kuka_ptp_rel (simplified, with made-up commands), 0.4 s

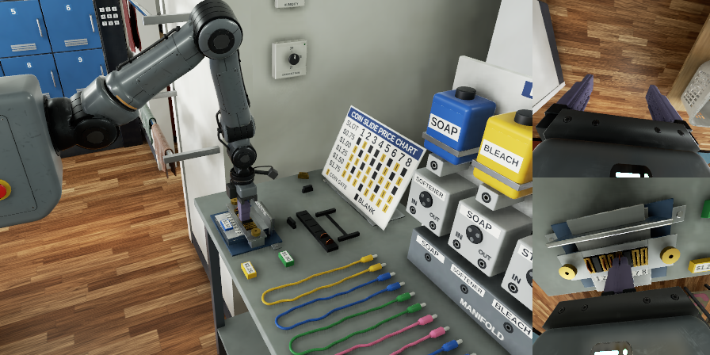R joints 21 131 -93 124 -19 6 -6, 54 -595 56, 0 0 -100, -100 -4 0, 1. L joints 33 -12 -13 73 -9 -108 25, 579 58 33, 0 0 -100, 0 100 0, 94. Torso joints 557. Base. Camera -916 -289 786, 80 -31 -51, -37 -93 -1

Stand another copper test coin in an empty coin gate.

R: PTP_REL {A1 -0.02, A2 0.15, A3 0.01, A4 0.04, A5 0.00, A6 0.09, A7 -0.02}
R: GRIP(9.4)
